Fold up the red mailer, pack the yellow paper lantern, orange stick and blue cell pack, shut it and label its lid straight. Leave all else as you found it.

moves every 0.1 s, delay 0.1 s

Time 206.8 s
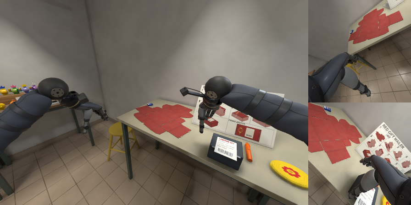C520 R553563360500600500537500593096t515488623i521606624m504606625r487607622l472604602e598537280 L428565362500600500463500407096t515512623i521394624m504394625r487393622l472396602e373563294 E522521

hold
R500499500 L500499500
R500495500e500496500 L500495500e500496500
R500491500e500491500 L500491500e500492500
R500487500e500487500 L500487499e500488500
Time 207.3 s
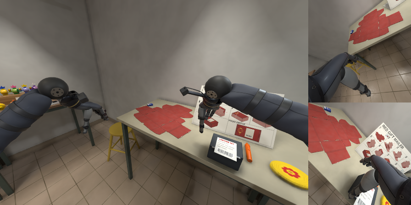C520 R553563360500600500537500593096t515488623i521606624m504606625r487607622l472604602e598538280 L428565362500600500463500407096t515512623i521394624m504394625r487393622l472396602e372564294 E522521

R500484499e500483500 L500484499e500484500
R501480499e500480500 L500480500e500479500
R501476500e500479500 L500476500e499473498
R500474500e499477500 L501474500e498470497
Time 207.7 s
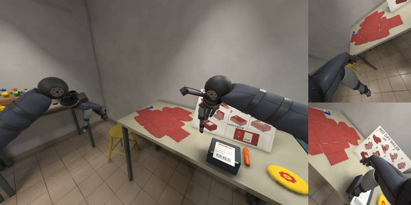C520 R553563360500600500537500593096t515488623i521606624m504606625r487607622l472604602e598538280 L428564361500600500463500407096t515512623i521394624m504394625r487393622l472396602e372564294 E522521

R500476500e499477500 L501476500e499473498
R500480500e500479500 L500479500e500480500
R500480500e500479500 L500479500e500480500
R500479500e500479500 L500479500e500478500
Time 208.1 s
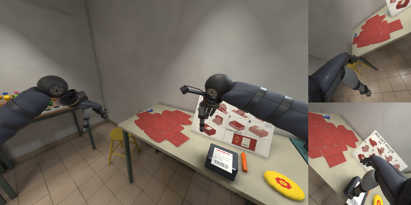C520 R553562360500600500537500593096t515488623i521606624m504606625r487607622l472604602e597536280 L428563362500600500463500407096t515512623i521394624m504394625r487393622l472396602e372560293 E522521

R500478499e500479500 L500478500e500478500
R500480499e500480500 L500480500e500482501
R500482500e500481500 L500481500e500483501
R500482500e500482500 L500482500e500483500
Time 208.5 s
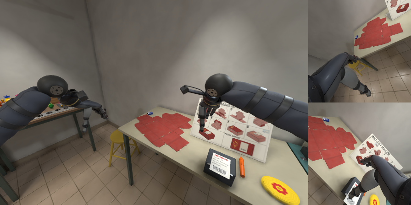C520 R553562360500600500537500593096t515488623i521606624m504606625r487607622l472604602e597537280 L428563362500600500463500407096t515512623i521394624m504394625r487393622l472396602e372561293 E522521

R500481500e500482500 L500482500e500481500
R500481500e500482500 L500481499e500481500
R500482500e500481500 L500481499e500481500
R500482500e500481500 L501482500e500482500
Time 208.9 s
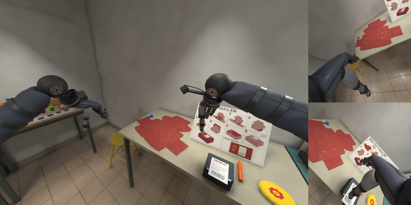C520 R553561360500600500537500593096t515488623i521606624m504606625r487607622l472604602e597537280 L428563361500600500463500407096t515512623i521394624m504394625r487393622l472396602e372561293 E522521

R500481500e501481500 L501482500e500482501
R500480500e501480500 L500479500e500481501
R500478499e500478500 L500477500e500477500
R501477499e500478500 L500477500e500477499
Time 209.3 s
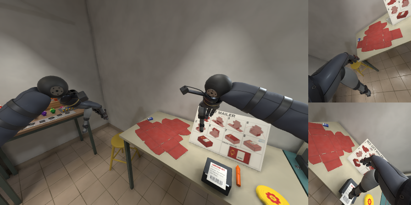C520 R553562360500600500537500593096t515488623i521606624m504606625r487607622l472604602e597538280 L428563362500600500463500407096t515512623i521394624m504394625r487393622l472396602e372562293 E522521

R501478500e500479500 L500479500e500480500
R500480500e500480500 L500481500e500482501
R500480500e500480500 L500480500e500480500
R500480500e500480500 L500479500e500479500
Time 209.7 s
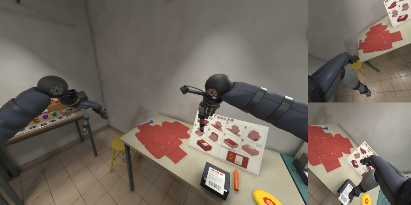C520 R553562360500600500537500593096t515488623i521606624m504606625r487607622l472604602e597538280 L428563362500600500463500407096t515512623i521394624m504394625r487393622l472396602e372561293 E522521

R500480500e500480500 L500480499e500481500
R500481499e500480500 L500481499e500482500
R500481500e500480500 L500481500e500481500
R500481500e500481500 L500481500e501482501
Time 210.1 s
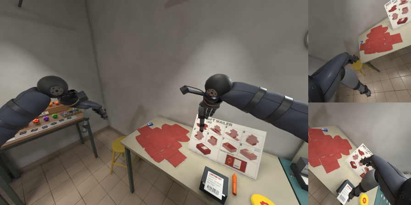C520 R553562360500600500537500593096t515488623i521606624m504606625r487607622l472604602e597537280 L428563361500600500463500407096t515512623i521394624m504394625r487393622l472396602e372561293 E522521

R500483500e501483500 L500483500e501486502
R500487500e502485500 L501487500e502493504
R501492500e501490500 L501492500e502496503
R501497500e500496500 L500496500
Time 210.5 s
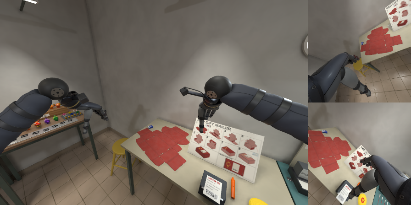C520 R553564360500600500537500593096t515488623i521606624m504606625r487607622l472604602e598538281 L428565362500600500463500407096t515512623i521394624m504394625r487393622l472396602e373564294 E522521

hold
R500498500
hold
hold
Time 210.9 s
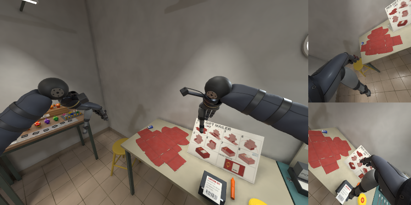C520 R553563360500600500537500593096t515488623i521606624m504606625r487607622l472604602e598537280 L428565362500600500463500407096t515512623i521394624m504394625r487393622l472396602e373564294 E522521

hold
L501500500
L502503501
L504508501499499500500
L508514502498498500500e502507504
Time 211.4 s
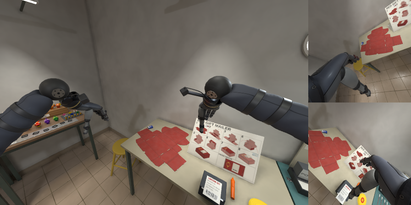C520 R553563360500600500537500593096t515488623i521606624m504606625r487607622l472604602e598537280 L429566362500600500463500407096t515512623i521394624m504394625r487393622l472396602e373564294 E522521

L512519503e504510506
L515523504498499500500e504510506
L519527503497499500500e506512509
L524529502498499499500e508514510
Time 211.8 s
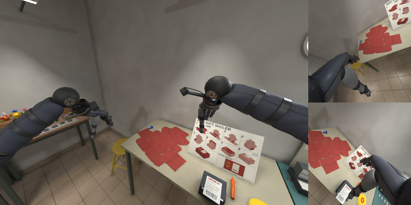C520 R553563360500600500537500593096t515488623i521606624m504606625r487607622l472604602e598537280 L434575363500600496465496406096t515512623i521394624m504394625r487393622l472396602e374567296 E522521

L529531501e508515510
L533531499499500500500e510514513
L537531496499501500500e512514515
L540530494499503500500e514512516
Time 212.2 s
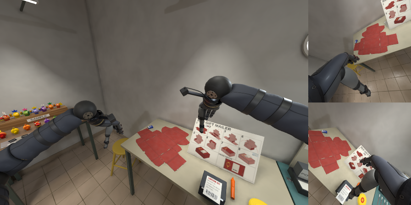C520 R553563360500600500537500593096t515488623i521606624m504606625r487607622l472604602e598537280 L448589363500600494466494406096t515512623i521394624m504394625r487393622l472396602e378574302 E522521

L542529491500504500500e516511517
L543526487501504500500e516509517
L543524484501505500500e516507517
L541521483502506500500e515506516
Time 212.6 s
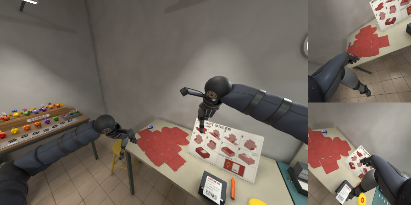C520 R553563360500600500537500593096t515488623i521606624m504606625r487607622l472604602e598537280 L467602358499600494460494408096t515512623i521394624m504394625r487393622l472396602e385579309 E522521

L538519482502506499500e516504515
L534517481502506499500e516502514
L530514480502506499500e514502512
L526511482502506500500e513500512
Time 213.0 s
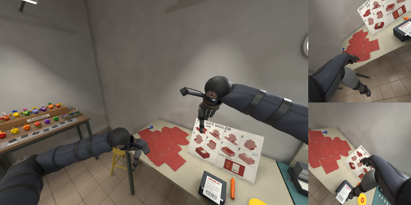C520 R553563360500600500537500593096t515488623i521606624m504606625r487607622l472604602e598537280 L483610350500600497452497412096t515512623i521394624m504394625r487393622l472396602e392581316 E522521

L521509484502505500500e511498510
L516507487501504499500e508498507
L511505490500503499500e506498505
L506502494500502500500
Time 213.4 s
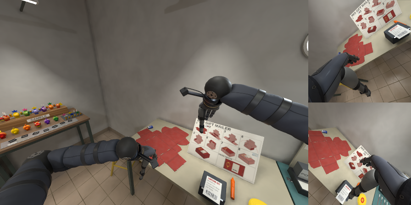C520 R553563360500600500537500593096t515488623i521606624m504606625r487607622l472604602e597537280 L491614344500600500446500416096t515512623i521394624m504394625r487393622l472396602e398580321 E522521

L502501497
hold
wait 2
R499500500
R497501499500500502500
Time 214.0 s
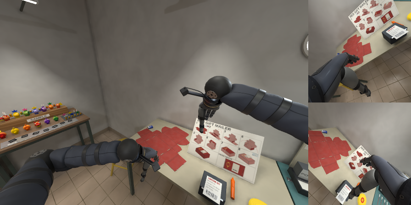C520 R553563360500600500537500593096t515488623i521606624m504606625r487607622l472604602e598537280 L493615343500600500445500417096t515512623i521394624m504394625r487393622l472396602e399580322 E522521

R493504498500499506500
R489506498499499510500e504503498
R485507497498499513500e504502498
R481507495498499516500e506505497
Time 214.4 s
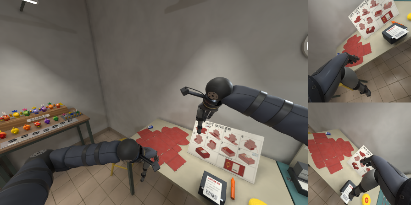C520 R550565360491600499536504593096t515488623i521606624m504606625r487607622l472604602e599538280 L492615343500600500445500417096t515512623i521394624m504394625r487393622l472396602e399580322 E522521

R476507493498500520500e508507496
R473505492497501524500e509510496
R470502490495501527500e509510496
R468499487493502531500e510511495
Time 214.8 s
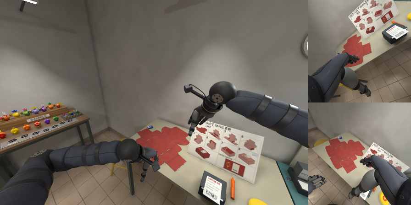C520 R538568357462593496533518593096t515488623i521606624m504606625r487607622l472604602e602541279 L493615343500600500445500417096t515512623i521394624m504394625r487393622l472396602e399580322 E522521

R468493486491504534500e511511493
R468487485489506537500e512513492
R471480485486507539500e513515491 L500499500
R476473485483508541500e513514490
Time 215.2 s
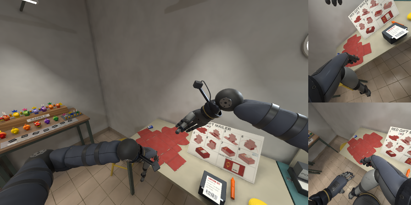C520 R522563351422561489522544587096t515488623i521606624m504606625r487607622l472604602e606546276 L492615343500600500445500417096t515512623i521394624m504394625r487393622l472396602e399580322 E522521

R483468488480510543500e514515488
R491464492477512545500e514517488
R500461496474512546500e514519487
R511462501471512547500e513517486
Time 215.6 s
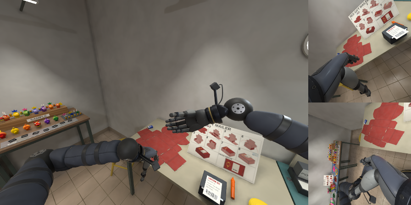C520 R513547346400498495495574567096t515488623i521606624m504606625r487607622l472604602e612553271 L492614343500600500445500417096t515512623i521394624m504394625r487393622l472396602e399580322 E522521

R522466507467513547500e513518485
R532472513465513547500e513517484
R539481516463513547500e513516482
R545494519461513546500e512516482
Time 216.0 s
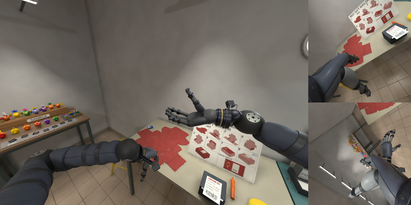C520 R523530350428438531448578534096t515488623i521606624m504606625r487607622l472604602e618560265 L492615343500600500445500417096t515512623i521394624m504394625r487393622l472396602e399580321 E522521

R549507520461513545500e511516482
R551521519460513545500
R550533515459513544500
R546544509459513541500e508512482
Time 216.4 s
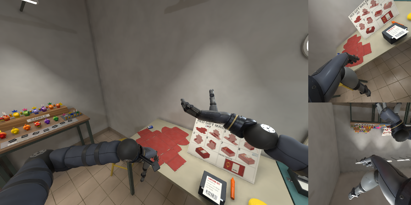C520 R547532361486442580408538512096t515488623i521606624m504606625r487607622l472604602e622566257 L492615343500600500445500417096t515512623i521394624m504394625r487393622l472396602e399580322 E522521

R540552503460513539500e508513481
R534559495461514538500e507510482
R528562487461514535500e507509481
R521562480462514532500e505508484
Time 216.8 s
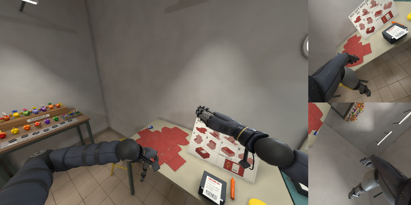C520 R567557363524503597404488524096t515488623i521606624m504606625r487607622l472604602e626571248 L492615343500600500445500417096t515512623i521394624m504394625r487393622l472396602e399580322 E522521

R514560473464514529500
R509556467465513526500
R505551463467512523500
R501545461469512520500
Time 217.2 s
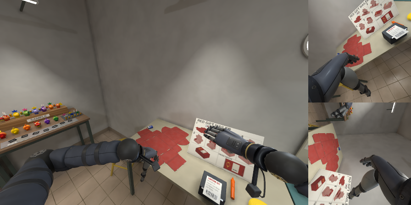C520 R574587350526565572423469556096t515488623i521606624m504606625r487607622l472604602e628574241 L492614343500600500445500417096t515512623i521394624m504394625r487393622l472396602e399580322 E522521

R498538461471511517500e502505489
R497531462474509514500e502505489
R496526464477508512500
R496520468480507510500
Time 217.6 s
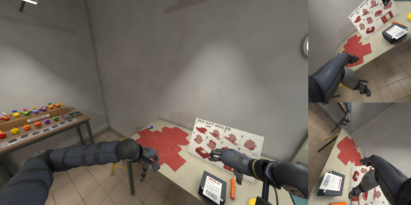C520 R573606331513594533441481579096t515488623i521606624m504606625r487607622l472604602e630576235 L492615343500600500445500417096t515512623i521394624m504394625r487393622l472396602e399580322 E522521

R496515473483506508500
R497511478486505506500
R498508483490503504500
R498505489494502502500
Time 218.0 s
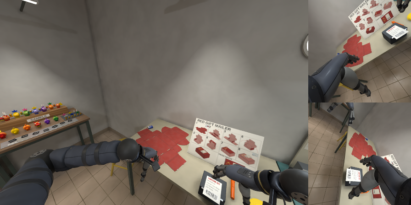C520 R571613318502600506451496587096t515488623i521606624m504606625r487607622l472604602e631576231 L492614343500600500445500417096t515512623i521394624m504394625r487393622l472396602e399580322 E522521

R499502495497501501500
hold
hold
E498502
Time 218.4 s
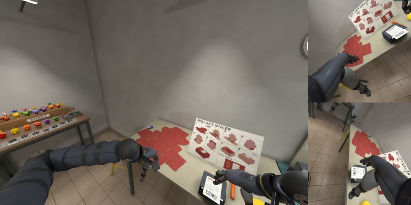C520 R570614314500600500453500588096t515488623i521606624m504606625r487607622l472604602e631576230 L492614343500600500445500417096t515512623i521394624m504394625r487393622l472396602e399580322 E522521

E486519
E465548
E443578
E430595
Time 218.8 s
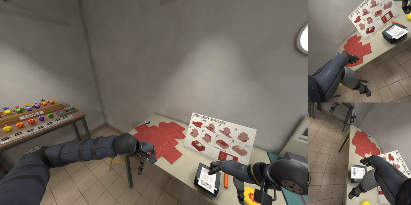C525 R566613319500600500448500585096t515488623i521606624m504606625r487607622l472604602e631574238 L486613343500600500449500414096t515512623i521394624m504394625r487393622l472396602e394579316 E518525

E432591
E451567
hold
hold
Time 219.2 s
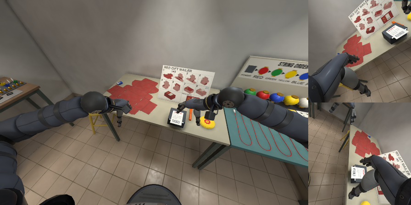C546 R539607338500600500426500568096t515488623i521606624m504606625r487607622l472604602e624568279 L456607339500600500475500403096t515512623i521394624m504394625r487393622l472396602e375573288 E502547

hold
hold
hold
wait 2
B500500503
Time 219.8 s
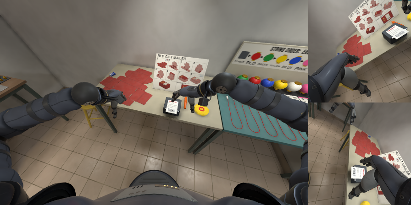C550 R535606341500600500424500565096t515488623i521606624m504606625r487607622l472604602e622568285 L452606338500600500479500402096t515512623i521394624m504394625r487393622l472396602e373572284 E500550

B500500510
B500500521
R498500500 B500500531
B500500541
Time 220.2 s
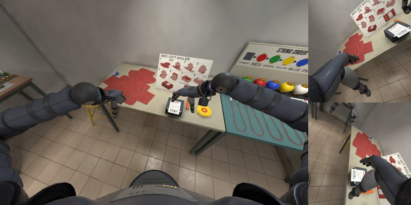C550 R535606341499600500424500565096t515488623i521606624m504606625r487607622l472604602e622568283 L452606338500600500479500402096t515512623i521394624m504394625r487393622l472396602e373572286 E500550

L498500500 B500500549
B500500556
B500500563
B500500569
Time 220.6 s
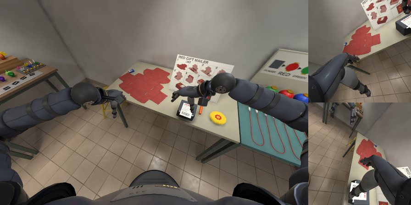C550 R535606341500600500424500565096t515488623i521606624m504606625r487607622l472604602e623568282 L452606338500600500479500402096t515512623i521394624m504394625r487393622l472396602e374572287 E500550

R499500500 L499500499 B500500573
B500500576
B500500578
B500500578
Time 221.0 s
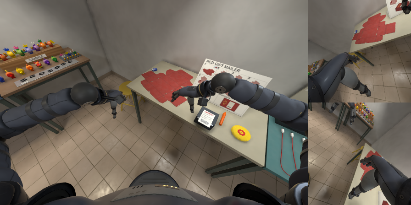C550 R534606341500600500424500565096t515488623i521606624m504606625r487607622l472604602e623568281 L452606338500600500479500402096t515512623i521394624m504394625r487393622l472396602e374572288 E500550

R500499500 B500500577
B500500576
B500500572
B500500567
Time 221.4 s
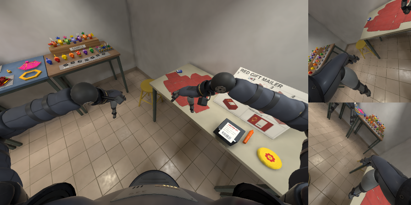C550 R534606341500600500424500565096t515488623i521606624m504606625r487607622l472604602e623568281 L452606338500600500479500402096t515512623i521394624m504394625r487393622l472396602e374572287 E500550

B500500561
R501500499 B500500554
B500500546
L501500500 B500500538
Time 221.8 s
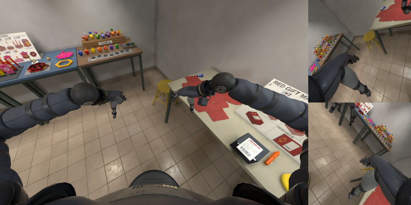C550 R534606341500600500424500565096t515488623i521606624m504606625r487607622l472604602e622568285 L452606338500600500479500402096t515512623i521394624m504394625r487393622l472396602e373572284 E500550

B500500528
R501500500 L501500500 B500500518
R502500499 L502499500 B500500508
B502500501
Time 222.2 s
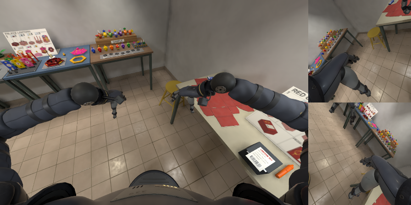C550 R535606341500600500424500565096t515488623i521606624m504606625r487607622l472604602e622568285 L452606338500600500479500402096t515512623i521394624m504394625r487393622l472396602e373572284 E500550

R501500500 B508500499
B515500499
B521500500
B527500500
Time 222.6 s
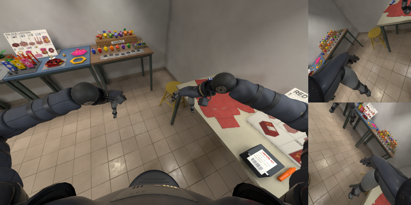C549 R535606341500600500424500565096t515488623i521606624m504606625r487607622l472604602e622568284 L452606339500600500479500402096t515512623i521394624m504394625r487393622l472396602e373572284 E500550

L500501502 B534500500
B540500500
B545500500
B549500500
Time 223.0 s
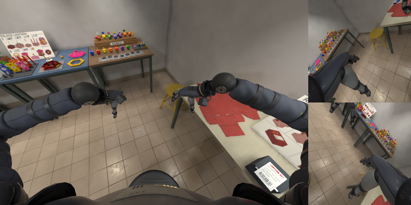C549 R535606341500600500424500565096t515488623i521606624m504606625r487607622l472604602e622568283 L452606339500600500479500402096t515512623i521394624m504394625r487393622l472396602e373572283 E500550

B554500500
B558500500
B562500500
B565500500
